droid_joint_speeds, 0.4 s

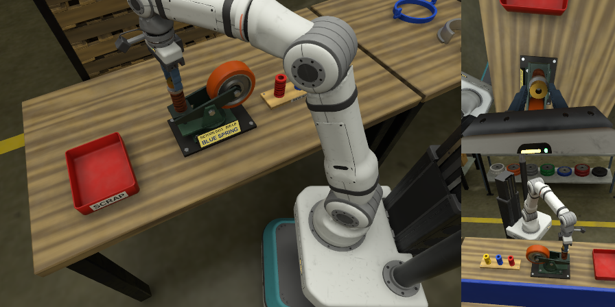R joints 31 19 74 0 87 113, 519 -274 233, -1 0 -100, 59 -80 0, 44. Torso joints 302. Base. Camera 320 321 741, 6 -57 -82, -100 -3 -6

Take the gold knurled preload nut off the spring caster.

[0.01, 0.00, 0.00, 0.01, -0.01, 0.50, 0.76, 0.000, 0.000, 0.000, 0.000]
